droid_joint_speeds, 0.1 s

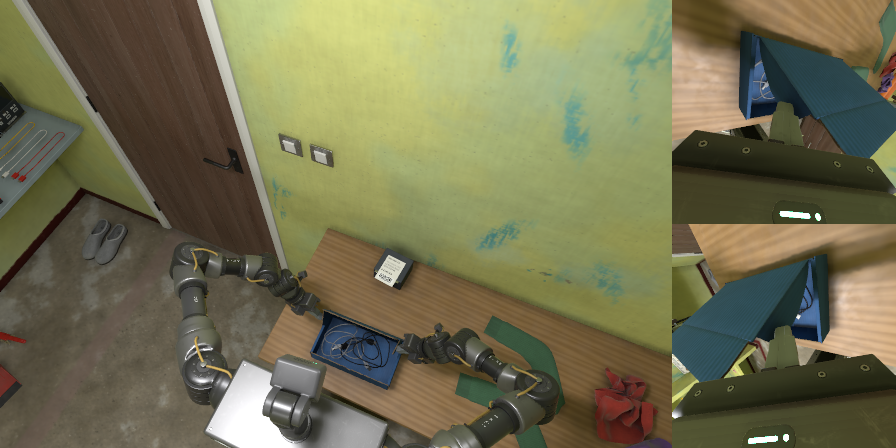R joints 74 40 -107 107 -35 -3 -31, 448 -122 187, 0 57 -82, 0 -82 -57, 0. L joints 75 47 -109 107 -35 2 -37, 449 176 186, 0 -57 -82, 0 -82 57, 0. Torso joints 887. Base. Camera -61 -196 1793, 46 25 -85, 41 -91 -5

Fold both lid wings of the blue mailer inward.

[-0.14, 0.04, -0.03, 0.08, 0.09, -0.15, -0.08, 1.00, -0.14, 0.03, -0.03, 0.07, 0.09, -0.14, -0.07, 1.00, 0.000, 0.000, 0.000, 0.00]
